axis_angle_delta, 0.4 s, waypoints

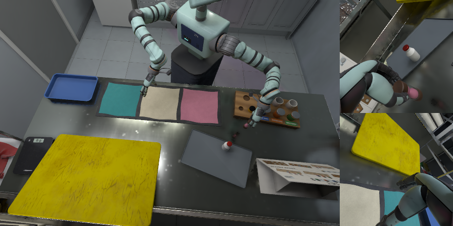R 557 63 194, 0 0 -100, 100 0 0, 81, tips 13 -10 103, 18 89 104, 3 90 105. L 289 614 136, 1 1 -100, -92 -40 -1, 24, tips 13 -20 104, 18 -56 105, 3 -56 105. Base. Camera 906 530 1055, -33 -29 -90, -68 73 1

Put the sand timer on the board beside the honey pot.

right position: 0.0 0.0 0.0; rotation: 0.78 -0.62 -0.04 0.1
left position: -11.4 -8.4 0.0; rotation: -0.07 0.04 -1.00 7.0; gripper: 0.9; thumb: 0.1 -1.2 -0.3; index: 0.0 0.8 -0.2; middle: 0.0 0.4 -0.1
base: 0.0 0.0 0.0
